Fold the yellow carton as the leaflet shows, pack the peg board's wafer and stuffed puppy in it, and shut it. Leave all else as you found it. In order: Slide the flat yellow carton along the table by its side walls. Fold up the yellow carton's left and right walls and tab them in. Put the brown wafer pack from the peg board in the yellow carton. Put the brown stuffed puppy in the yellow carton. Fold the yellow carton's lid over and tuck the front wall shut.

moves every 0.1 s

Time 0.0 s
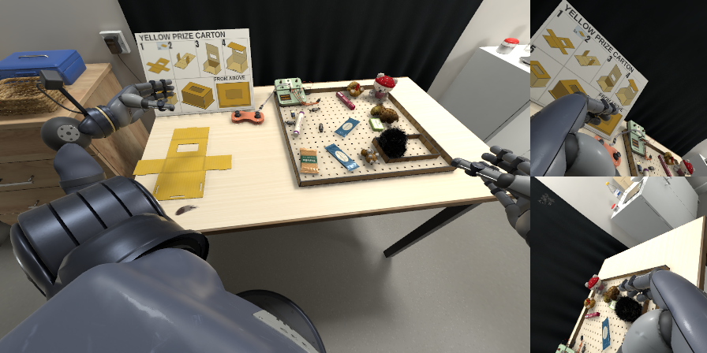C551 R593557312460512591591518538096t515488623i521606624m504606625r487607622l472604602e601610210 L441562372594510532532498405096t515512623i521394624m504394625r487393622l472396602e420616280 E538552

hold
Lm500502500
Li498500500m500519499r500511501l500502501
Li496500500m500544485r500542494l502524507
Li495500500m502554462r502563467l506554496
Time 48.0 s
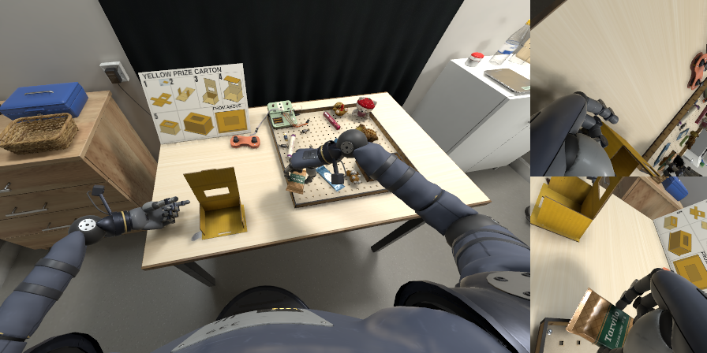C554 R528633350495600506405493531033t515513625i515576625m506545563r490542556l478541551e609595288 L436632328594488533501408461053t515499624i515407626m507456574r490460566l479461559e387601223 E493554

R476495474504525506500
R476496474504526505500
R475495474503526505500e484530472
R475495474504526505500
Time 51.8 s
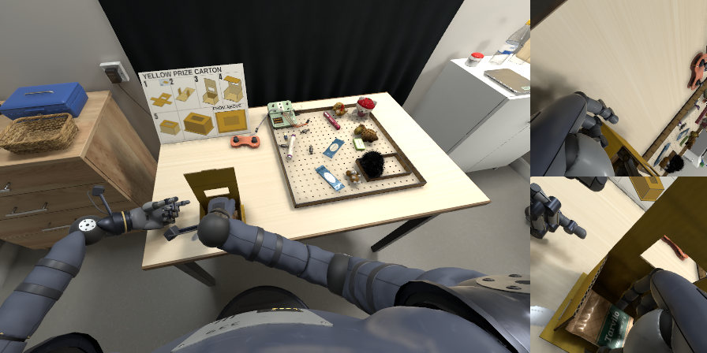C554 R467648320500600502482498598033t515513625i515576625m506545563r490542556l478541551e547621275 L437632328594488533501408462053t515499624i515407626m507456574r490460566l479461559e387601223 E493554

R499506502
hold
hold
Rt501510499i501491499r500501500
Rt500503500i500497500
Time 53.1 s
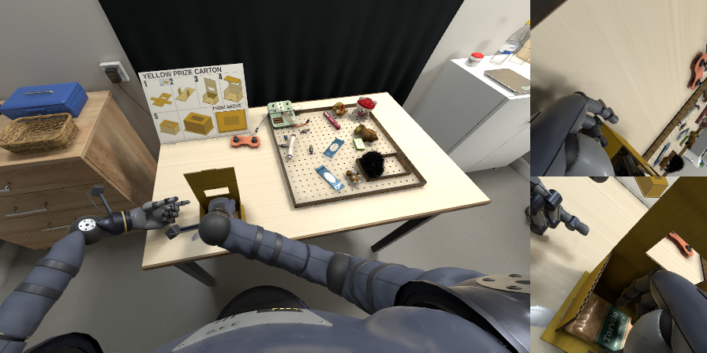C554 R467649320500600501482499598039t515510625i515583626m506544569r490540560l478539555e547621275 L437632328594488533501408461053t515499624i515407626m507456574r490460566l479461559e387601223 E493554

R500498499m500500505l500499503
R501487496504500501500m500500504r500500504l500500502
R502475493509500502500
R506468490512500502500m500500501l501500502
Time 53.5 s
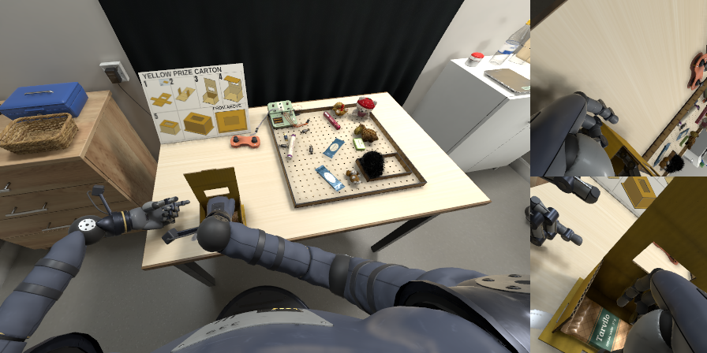C554 R467642318498600509482490598038t515510625i515583626m506543574r490540565l478539558e548622275 L437632328594488533501408461053t515499624i515407626m507456574r490460566l479461559e387601223 E493554

R512467489513500502500r500500501
R524470491513498501500e525500503
R536475496511496500500l500500501e539498506
R548485506507492498500e554495509
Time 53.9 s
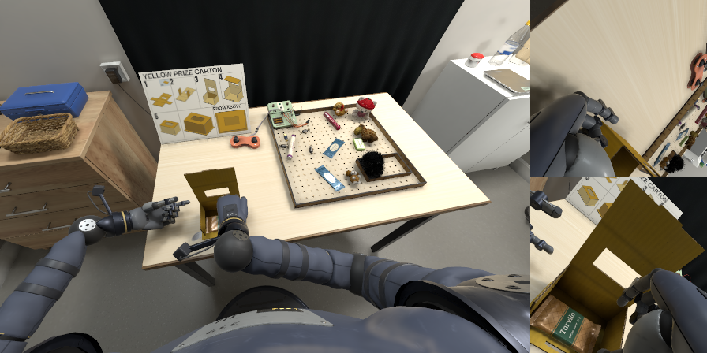C554 R479630316495596526477473594038t515510625i515583626m506543574r490540566l479539559e559622276 L437632328594487533501408461053t515499624i515407626m507456574r490460566l479461559e387601223 E493554

R554494515503488496500e565489511
R554498524500485494500e570479515
R550498531500483493500e569468518
R546499537500480492500e566459520
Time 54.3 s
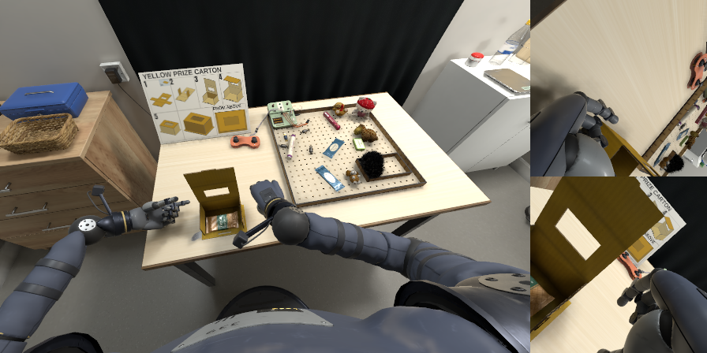C554 R502629328498596527454475585038t515510625i515583626m506543574r490540566l478539559e587613282 L436632328594488533501408461053t515499624i515407626m507456574r490460566l479461559e387601223 E493554

R543499542500477491500e561452520
R543498542500477491500e555448516
R545498539501477491500e549446510
R549500532501477491500
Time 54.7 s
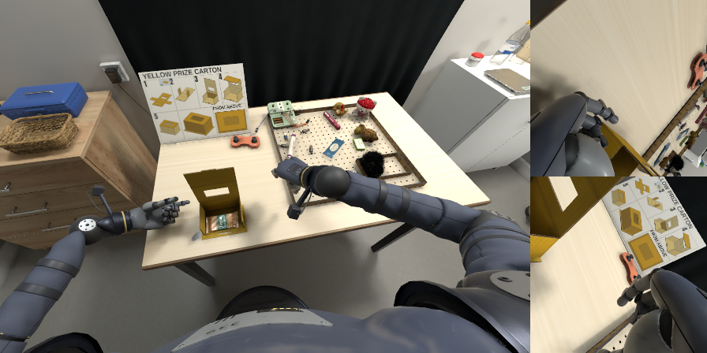C554 R521628345503596528424484563038t515510625i515583626m506543574r490540566l478539559e612591289 L437632328594487533501408461053t515499624i515407626m507456574r490460566l479461559e387601223 E493554

R553501525500477492500
R556502518500477492500
R558502513500478492500
R558503510500479492500
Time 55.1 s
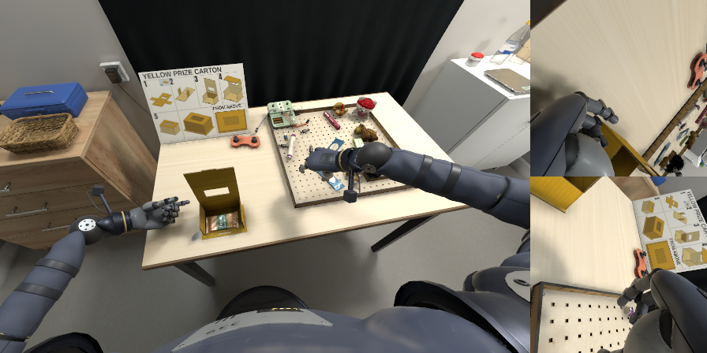C554 R546628352505595529406494535038t515510625i515583626m506543574r490540566l478539559e627570285 L436632328594488533501408461053t515499624i515407626m507456574r490460566l479461559e387601223 E493554

R558503509500480492500
R558503509500479492500
R558503508500478491500
R554503507500479492500
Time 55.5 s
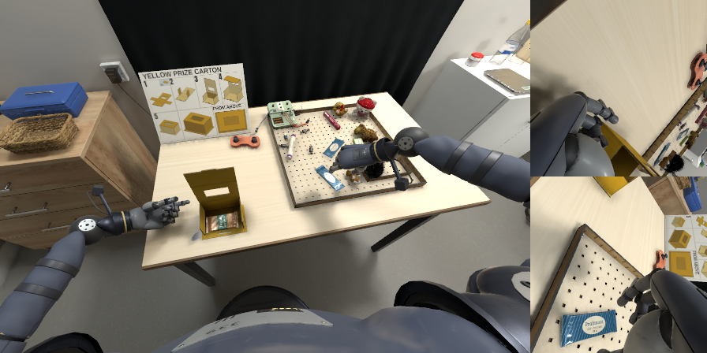C554 R571629356507595532400506505038t515510625i515583626m506543574r490540566l478539559e632561279 L436632328594488533501408461053t515499624i515407626m507456574r490460566l479461559e387601223 E493554

R548503506500482493500
R535503505500487495500
R521501503500492496500
R509500501500496498500
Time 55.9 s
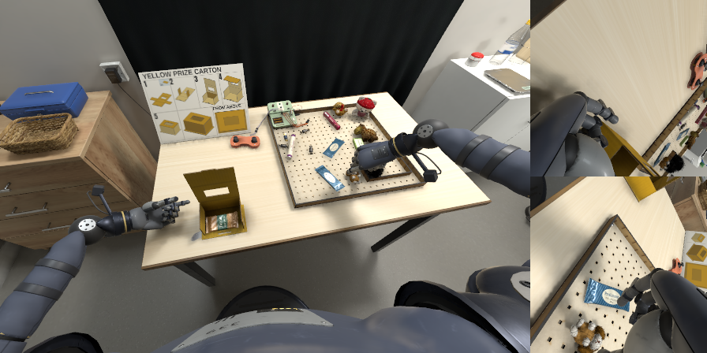C554 R584630358508594533402512488038t515510625i515583626m506543574r490540566l478539559e632560279 L436632328594488533501408461053t515499624i515407626m507456574r490460566l479461559e387601223 E493554

R503500501
hold
hold
R501510505499499503500t500502500i500498500
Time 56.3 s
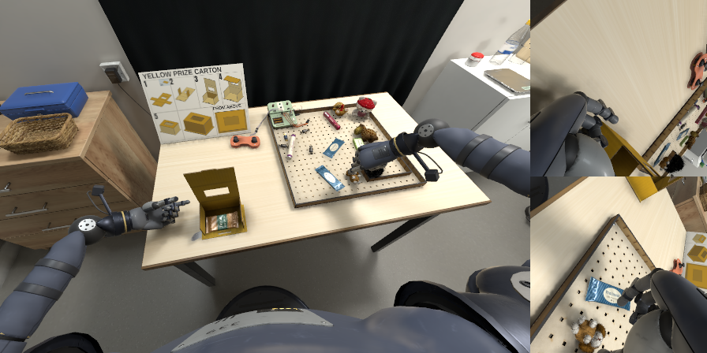C554 R585631358507594533402512487038t515510625i515583626m506543574r490540566l478539559e632560279 L437632328594488533501408461053t515499624i515407626m507456574r490460566l479461559e387601223 E493554

R503520509499498506500t500503500i501496500
R504526512498497508500t500502500i500499500
R505527511498497507500t500503500i500497500
R503523508499498505500t500500499i500501500
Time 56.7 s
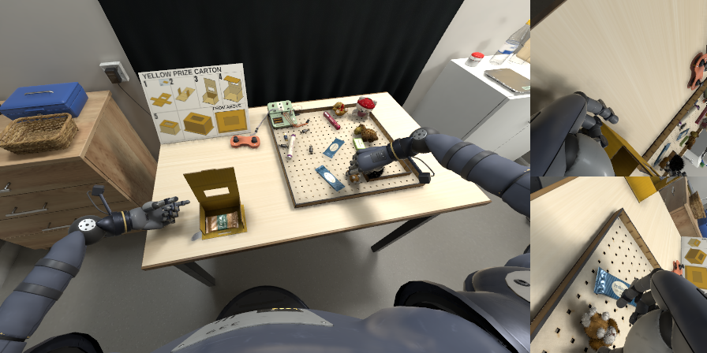C554 R586642363496595530401501483034t515513625i515580626m506543574r490540566l478539559e628568283 L436632328594488533501408462053t515499624i515407626m507456574r490460566l479461559e387601223 E493554

R501517504t500499500
R500513501
R500513499500500500500
hold
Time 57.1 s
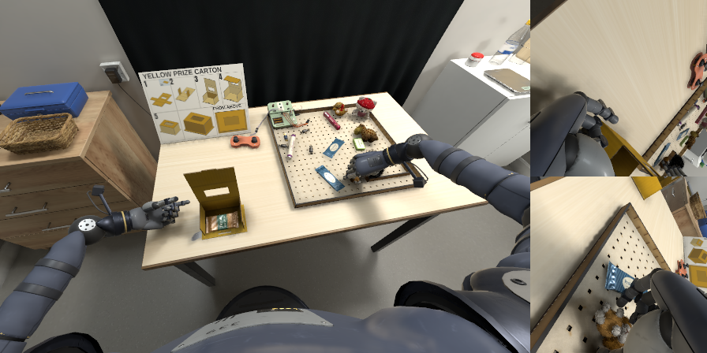C554 R586648363494595530402500482036t515512625i515581626m506543574r490540566l478539559e626572285 L437632328594488533501408461053t515499624i515407626m507456574r490460566l479461559e387601223 E493554

R500502500
hold
R500500500
Rt500504500i500496500
Rt500512500i500488500
Rt500512500i500488500
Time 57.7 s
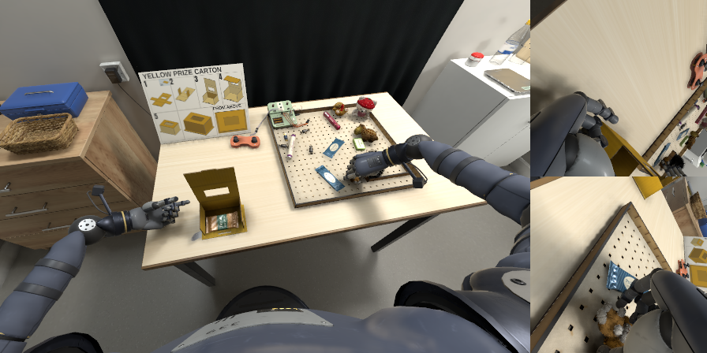C554 R586648363494595531402500482032t515514625i515579626m506543574r490540566l478539559e625572285 L436632328594488533501408461053t515499624i515407626m507456574r490460566l479461559e387601223 E493554

Rt500511500i500488500
Rt500504500i500494500
Rt500504500i500496500
Rt500502499i500496499
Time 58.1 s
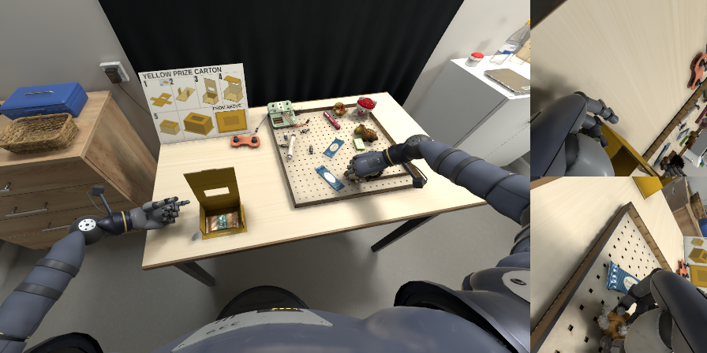C554 R586648363494595531402500482014t515526625i515566626m506543574r490540566l478539559e625572285 L437632328594488533501408461053t515499624i515407626m507456574r490460566l479461559e387601223 E493554

Rt500507498i501491498m500500499r500500499l500500499
Rt501511497i502487497m500500497r500500497l501500497
Rt501511498i502489497m500500497
Rt501509498i501492497m500500497r500500497l501501497
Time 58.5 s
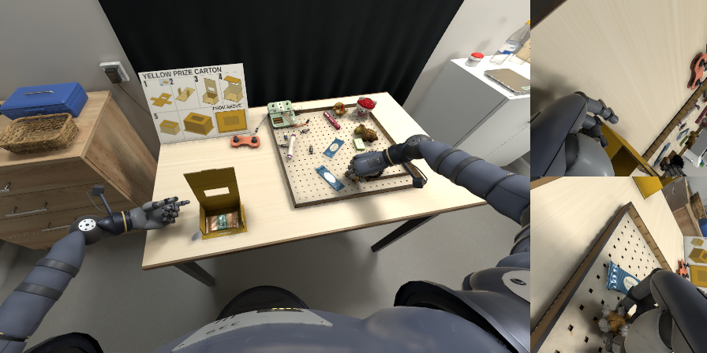C554 R586648363494595531402500482004t516532623i517558624m506543571r490540563l479539557e625572285 L437632328594488533501408461053t515499624i515407626m507456574r490460566l479461559e387601223 E493554

Rt500506499i500495499m500500497r500500497
Rt500503499i500498499m500500497r500500497l500500498
Rt500502500i500499500m500500497r500500497l500500498
Rt500501500m500501498r500501498
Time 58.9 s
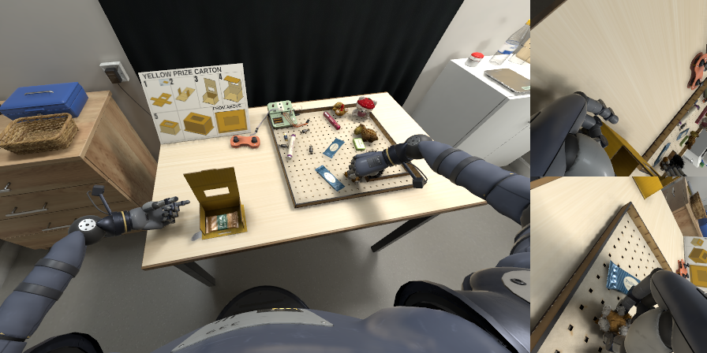C554 R586648363494595531402500482006t515531624i516559625m506544567r490540560l479540554e625572285 L437632328594488533501408461053t515499624i515407626m507456574r490460566l479461559e387601223 E493554

R500498500t500501500i500499500m500501500r500502500l500500501
R500488500t500501500i500499500m500500502r500501502
R499477500m500499503r500500503l500500502
R496470498m500499503l500500502e508483496
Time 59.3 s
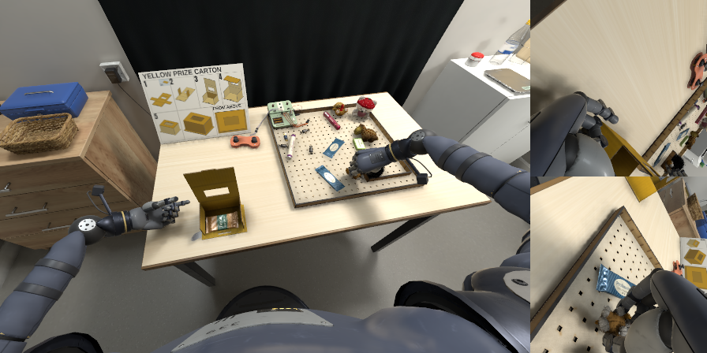C554 R586643363494595531402500483008t515529624i516561625m506544569r490541561l478540555e627570285 L436632328594488533501408461053t515499624i515407626m507456574r490460566l479461559e387601223 E493554

R492469496m500500503r500500502l501499502
R489473495
R488481495t500502500i500499500r500500502l500500501
R493490497m500500501l500500501
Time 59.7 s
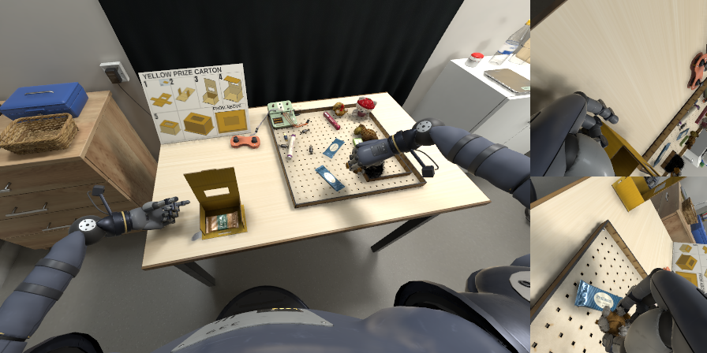C554 R581631361495595531402500483009t515529625i516561626m507544572r490541564l479539557e630564283 L437632328594488533501408461053t515499624i515407626m507456574r490460566l479461559e387601223 E493554

R497496499
Ri500497499
R500500500m500500501
R499500500500501500500
R490500498499505502500i500498500
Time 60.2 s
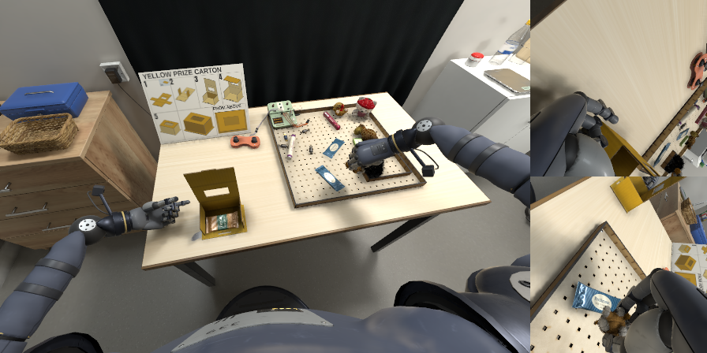C554 R581631361495595530401500483009t515529625i515561625m507543573r490541564l479539558e630564282 L437632328594488533501408461053t515499624i515407626m507456574r490460566l479461559e387601223 E493554

R480499495498510504500
R469498493498516506500
R460497491498522508500t500503499l500500501
R454497490497524509500
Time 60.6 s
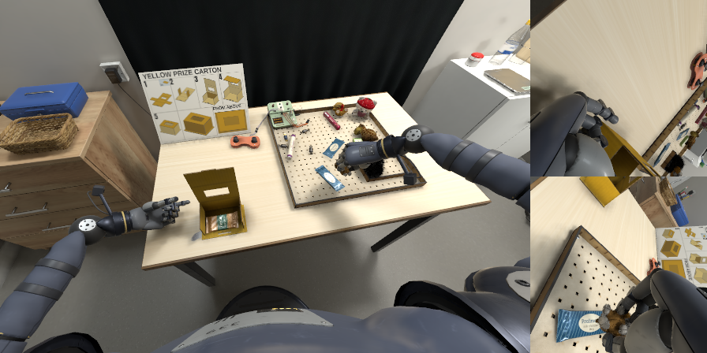C554 R568630359494596529401492506009t515529625i515561626m507543573r490541565l479539558e631563280 L436632328594488533501408461053t515499624i515407626m507456574r490460566l479461559e387601223 E493554

R454497490497524510500
R459497492497521509500
R465497492497518508500
R468498493498516507500
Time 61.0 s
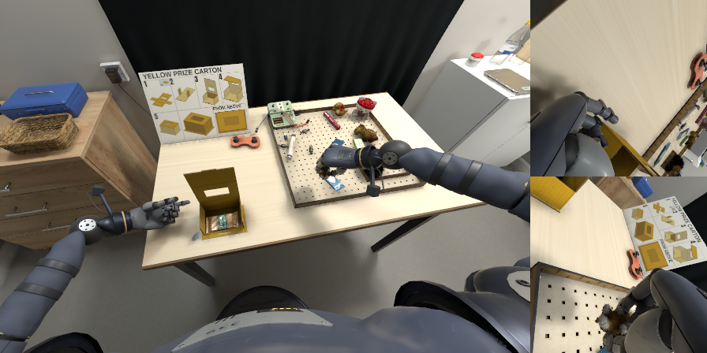C554 R551629355491596527409481537008t515529624i515561626m507543573r490541565l478539559e631564281 L437632328594488533501408461053t515499624i515407626m507456574r490460566l479461559e387601223 E493554

R469498492498516507500
R468498492498517507500
R467498492497518507500
R464498489497521508500
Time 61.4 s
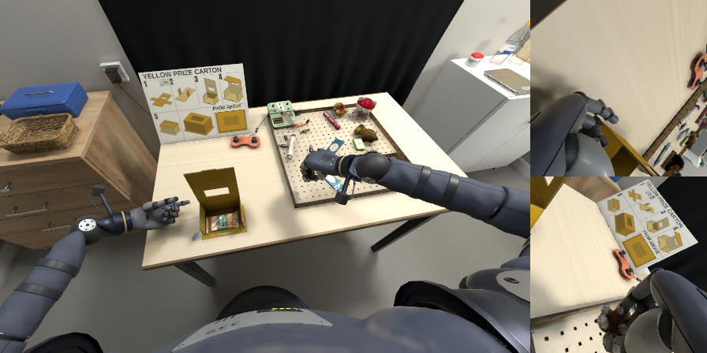C554 R536629351488596526423474559008t515529624i515561626m507543573r490541565l478539559e627574282 L437632328594488533501408461053t515499624i515407626m507456574r490460566l479461559e387601223 E493554

R461498483497524509500
R456498474497525509500
R454499466497524508500e456560491
R454500459498522508500e449558486
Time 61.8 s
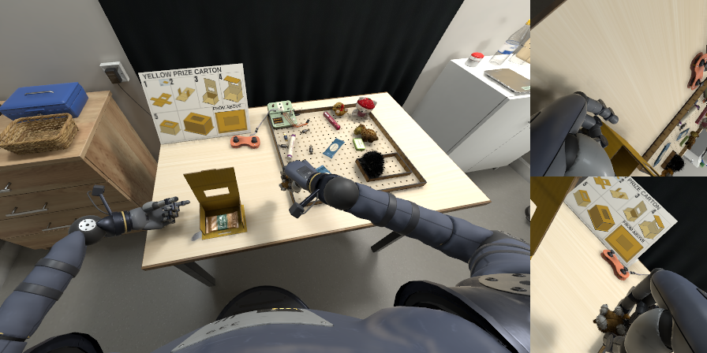C554 R517628340484595526452469582008t515529624i515561626m507543573r490541565l478539559e612598279 L436632328594488533501408461053t515499624i515407626m507456574r490460566l479461559e387601223 E493554

R456501455498521508500e443555478
R456501456497519507500e436549476
R453501461497515505500e433540478
R449502470498509502500e434529485
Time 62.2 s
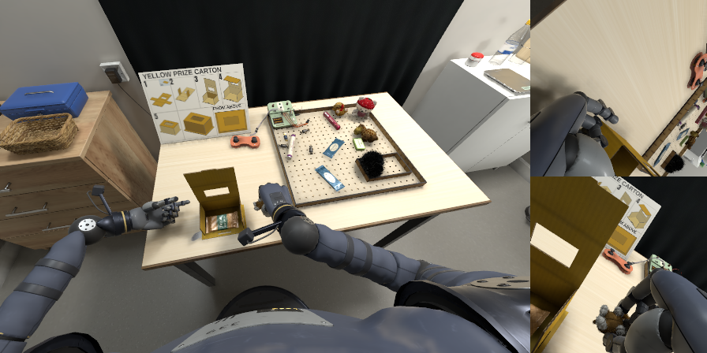C554 R498628322481594528481469593008t515529624i515561626m507543573r490541565l478539559e586619269 L436632328594488533501408461053t515499624i515407626m507456574r490460566l479461559e387601223 E493554

R448502478499504501500e439519492
R448502482500502500500e444512496
R450501484500502500500e447507496
R460500487e459503496
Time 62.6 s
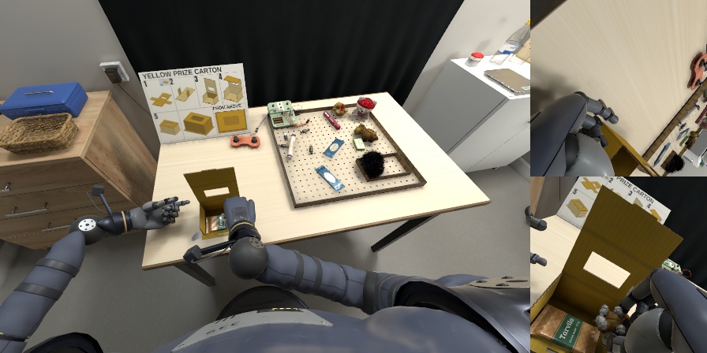C554 R476629314482594528486469594008t515529624i515561626m507543573r490541565l478539559e561625266 L437632328594488533501408461053t515499624i515407626m507456574r490460566l479461559e387601223 E493554

R473500491e473500497
R487500495500500501500e487500499
Re496500500
R500500500
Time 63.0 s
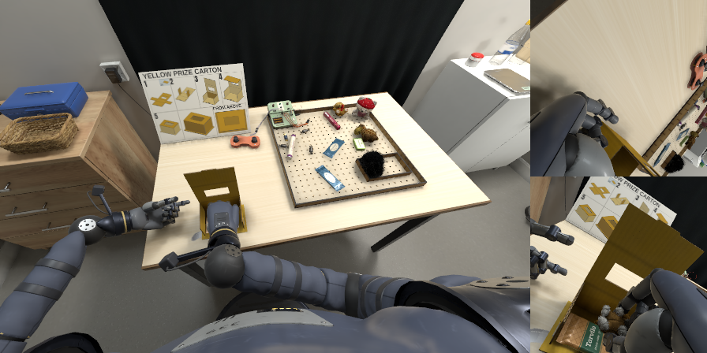C554 R468629311481594528487469594008t515529624i515561626m507543573r490541565l478539559e554625265 L437632328594487533501408461053t515499624i515407626m507456574r490460566l479461559e387601223 E493554

hold
R500502501
R499510507
R497518514
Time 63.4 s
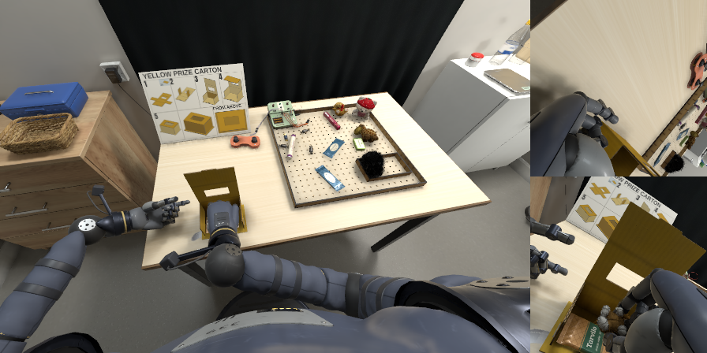C554 R468630313481594528487469594008t515529624i515561626m507543573r490541565l478539559e554625266 L437632328594487533501408461053t515499624i515407626m507456574r490460566l479461559e387601223 E493554

R497522517
R497523517
R497520512
R498516508
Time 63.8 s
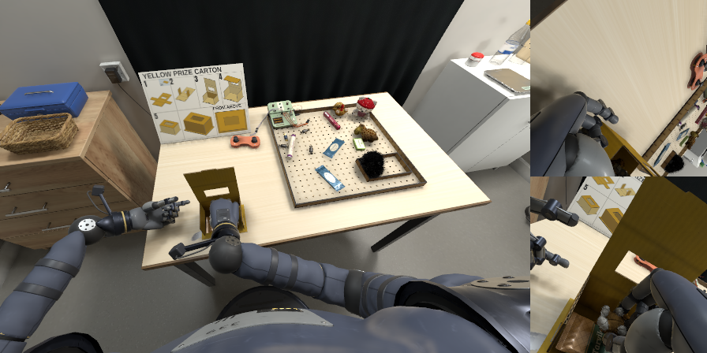C554 R467640319481594528487469594008t515529624i515561626m507543573r490541565l478539559e556625267 L437632328594488533501408461053t515499624i515407626m507456574r490460566l479461559e387601223 E493554

R499514505
R500512504e503499503
R500508503
hold
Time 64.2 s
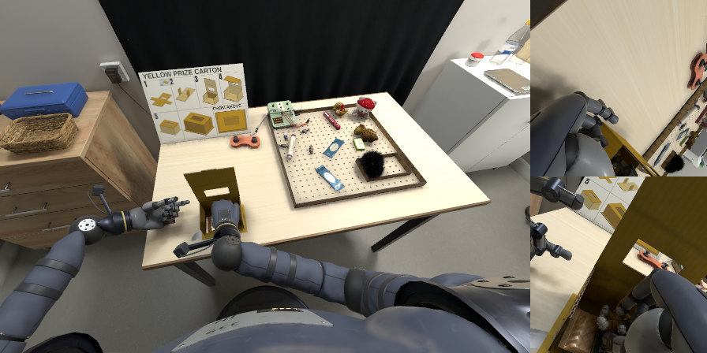C554 R466645321481594528487469594008t515529624i515561626m507543573r490541565l478539559e556624268 L437632328594488533501408461053t515499624i515407626m507456574r490460566l479461559e387601223 E493554

hold
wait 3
Rt500498500i500502500r500500501
Rt501490500i500512500m500500501
Rt501485500i500518499
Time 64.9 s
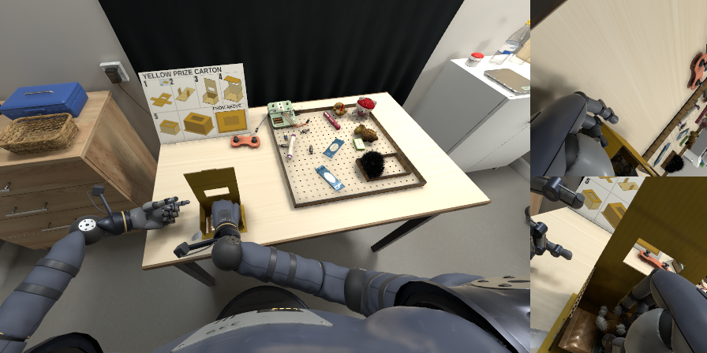C554 R466645321481594528487469594011t514527625i515563626m507544573r490541565l478539559e556624268 L437632328594488533501408461053t515499624i515407626m507456574r490460566l479461559e387601223 E493554

Rt501487500i500515499
Rt500493500
Rt500495500
Rt499496500
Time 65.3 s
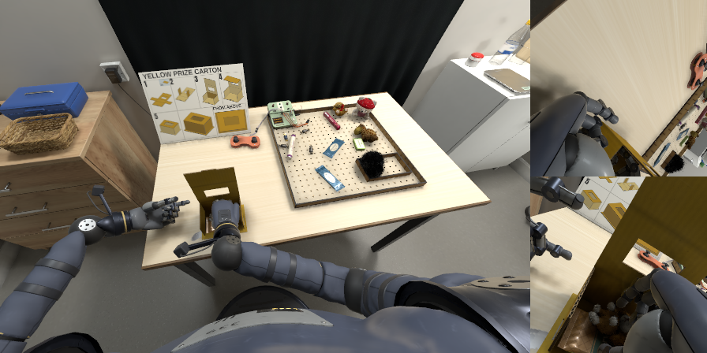C554 R466645321481594528487469594032t515515624i515580625m507543574r490541565l478539559e556624268 L437632328594488533501408461053t515499624i515407626m507456574r490460566l479461559e387601223 E493554

Rt499496500
Rt499496500
Rt499496500
hold
Rt500496500
hold
R500499499
R501489496
R501478492
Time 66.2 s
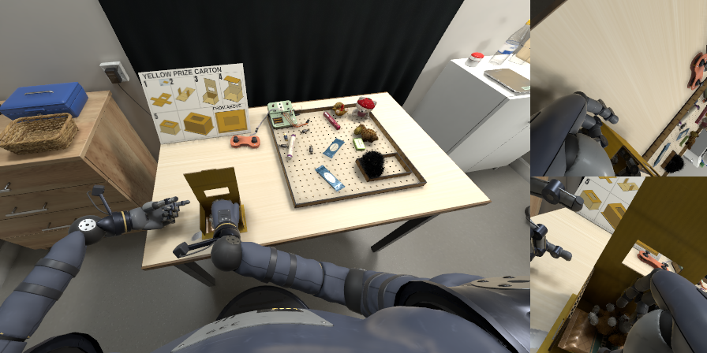C554 R466643321481594528487469594036t515511624i515580625m507543574r490541565l478539559e556624267 L437632328594488533501408461053t515499624i515407626m507456574r490460566l479461559e387601223 E493554

R501470491499500501500t500501500
R500465493t500502500e491498504 L501500500
R499456495497500503500e486497508 L506500501
R497448496495499506500t500502500e480495513 L510500501
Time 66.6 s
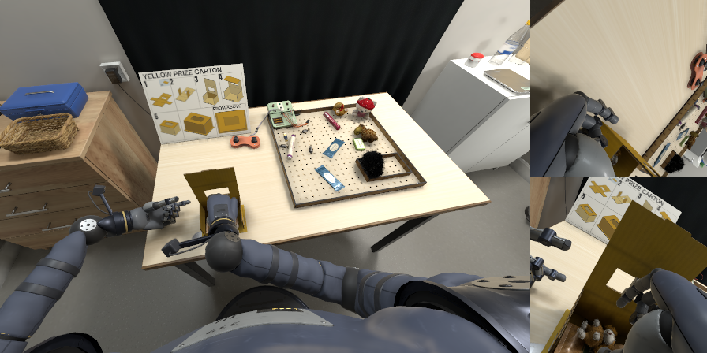C554 R466628317479594526487471595035t515512624i515580625m507543574r490541565l478539559e552624269 L437632329594488533501408461053t515499624i515407626m507456574r490460566l479461559e387601223 E493554

R496443496494499507500e479488531 L513500501
R496442498494499506500e480478550 L514499501499499499500
R494446506493498506500e481471557 L514499502
R490453518491498506500e483466555 L513500502499500500500
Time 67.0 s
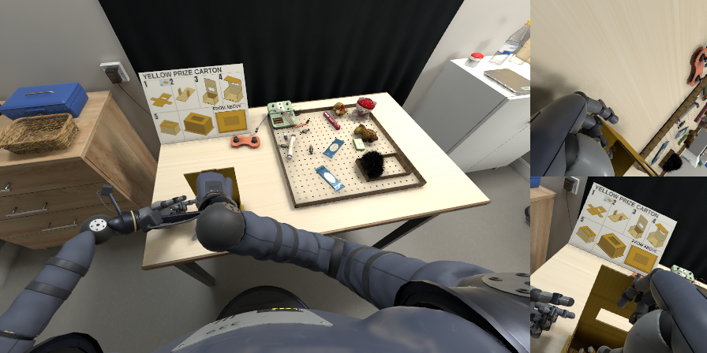C554 R464603317469593517488479597034t515513624i515580625m507543574r490541565l478539559e544616287 L443632329593487534501407462053t515499624i515407626m507456574r490460566l479461559e388602224 E493554

R487467532488497505500e490464550 L513500502
R484480542487496504500e500463545 L513500502
R484489548487496503500e506463541 L513500501499499500500
R485494547487496503500e509464536 L512499501
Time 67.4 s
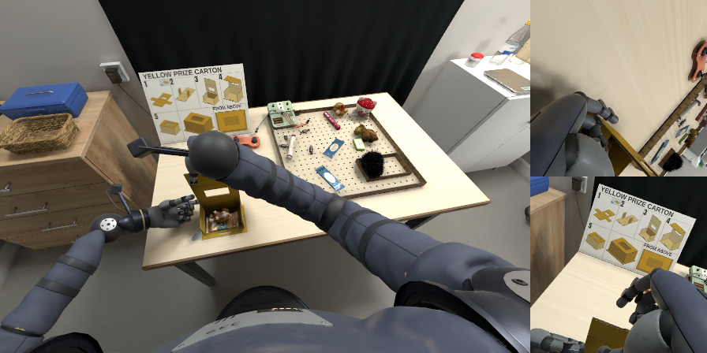C554 R457593333463593498484496599034t515513624i515580625m507543574r490541565l478539559e542600307 L449632330593488534501407463053t515499624i515407626m507456574r490460566l479461559e389604225 E493554

R489504537491498503500e511475524 L509500501497500499500
R493514525495499502500e509490510 L506500501495500499500
R497521515 L505499500493500499500
R499521508 L504498500492499499500
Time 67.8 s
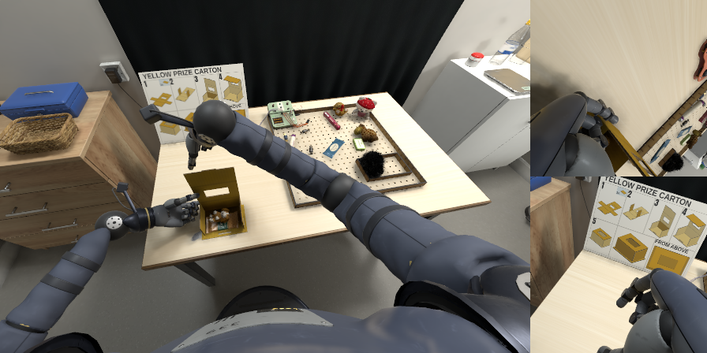C554 R453596344461591488482505598034t515513624i515580625m507543574r490541565l478539559e545594313 L452632330593488535500405468053t515499624i515407626m507456574r490460566l479461559e389603227 E493554

R500514503 L502499500494499499500
hold
hold
hold
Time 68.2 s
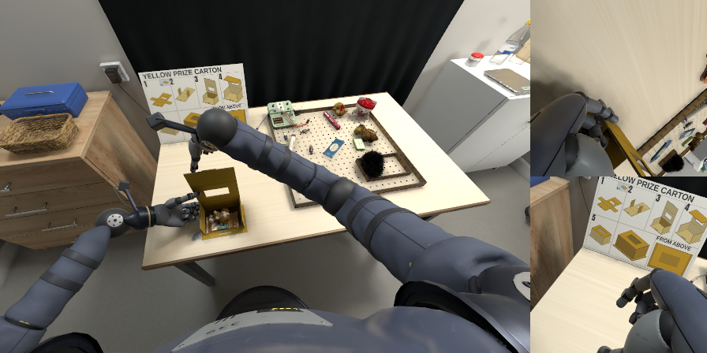C554 R453601345461591488482505598034t515513624i515580625m507543574r490541565l478539559e546595312 L452631331592490537499403475053t515499624i515407626m507456574r490460566l479461559e388603228 E493554

R501500495499500500500
R502500489498500499500
R503501483499500497500
R503502480500500496500
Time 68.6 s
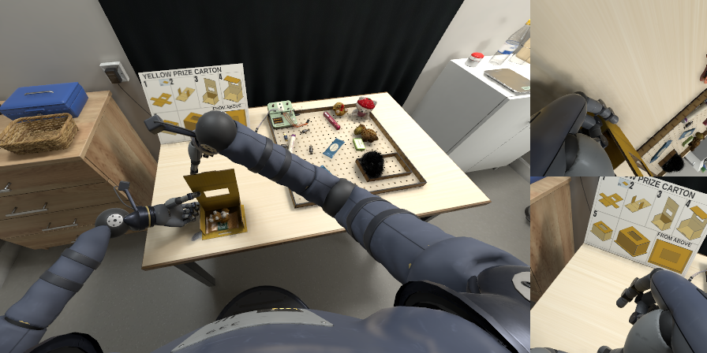C554 R454601341463592487482507598034t515514624i515580625m507543574r490541565l478539559e546596311 L452631330592490537499403475053t515499624i515407626m507456574r490460566l479461559e388603228 E493554

R503505480501500495500
R502508481501499495500t500499500e501497503
R501511482501499495500e504492507 Li499500500
R502514485501499494500t500497500e502495504 L500499501500500500500t505500501
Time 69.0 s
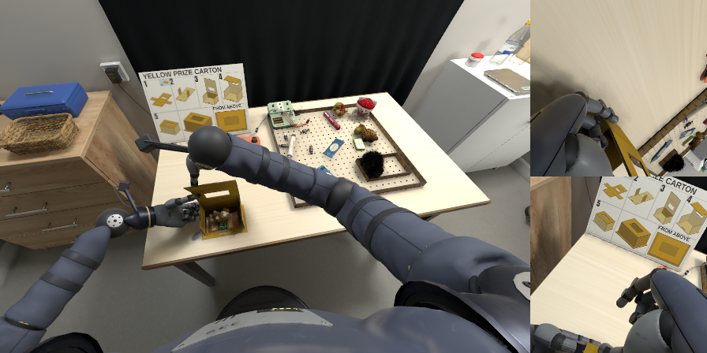C554 R455604333469594488482506598030t516517624i515580625m507543574r490541565l478539559e546595312 L453631330593490536499403474053t510500624i516407626m507456574r490460566l479461559e388603228 E493554

R501516488501499494500t499495500e498500499 Lt507500501
R500516491500500494500 Lt509500501
R500516494500500495500t498492501 Lt511500501i499501499
R500515497501499496500t498492501 Lt507496501i499503500m500500499
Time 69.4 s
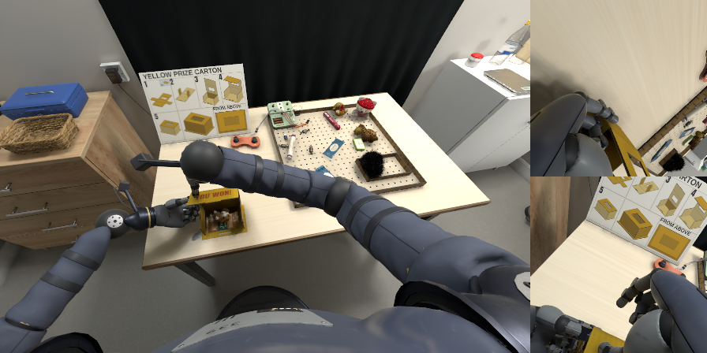C554 R456610329477597489482507598030t516517624i515580625m507543574r490541565l478539559e545595312 L453632330593489536499404473053t509500624i516407626m507456574r490460566l479461559e388603228 E493554

R500512498501499497500t498492501 Lt506490501i500509501m500500497r500499498l500500498
R500509499501500498500t497492500 Lt506489501i500510501r500500497
Lt505493501i499506500m500500497r500500497l501500497
R500503501500500499500t498496500 Lt504497501i499500500m500500497r500500497
